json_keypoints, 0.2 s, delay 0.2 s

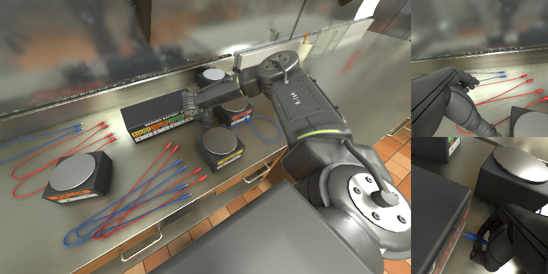R 588 -276 25, 38 20 -90, -7 -97 -25, 0, tips 14 30 90, 15 47 92, 5 37 53, -8 36 47, -18 35 43. L 560 361 211, 20 -50 -84, -94 -34 -3, 81, tips 13 10 103, 18 -89 104, 3 -90 105, -11 -90 102, -24 -88 86. Base. Head -30 51. Camera 118 -37 552, 54 -32 -78, -51 -86 0
{"right": {"points": [543.3, -299.7, 133.1, 589.2, -266.0, 27.0, 587.7, -285.3, 22.1], "thumb": [13.8, 29.9, 90.4], "index": [15.3, 47.3, 92.4], "middle": [5.5, 37.3, 53.0], "ring": [-8.1, 35.6, 47.3], "little": [-18.1, 34.9, 42.7]}, "left": {"points": [535.5, 421.9, 312.0, 512.7, 344.4, 209.9, 607.4, 378.2, 212.7], "thumb": [12.7, 10.3, 103.3], "index": [17.7, -89.0, 104.3], "middle": [3.4, -89.5, 105.2], "ring": [-10.5, -90.1, 102.1], "little": [-23.7, -87.9, 85.7]}, "base": [0.0, 0.0, 0.000], "head": [-0.530, 0.894]}

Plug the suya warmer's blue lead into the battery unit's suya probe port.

{"right": {"points": [554.1, -298.2, 133.8, 598.4, -265.0, 26.9, 596.8, -284.3, 22.1], "thumb": [18.0, 51.5, 75.7], "index": [20.3, 26.7, 75.9], "middle": [5.5, 37.3, 52.9], "ring": [-8.2, 35.7, 47.2], "little": [-17.9, 34.9, 42.6]}, "left": {"points": [536.0, 421.7, 311.8, 513.2, 344.3, 209.7, 607.9, 378.1, 212.5]}, "base": [0.1, 0.1, 0.000]}
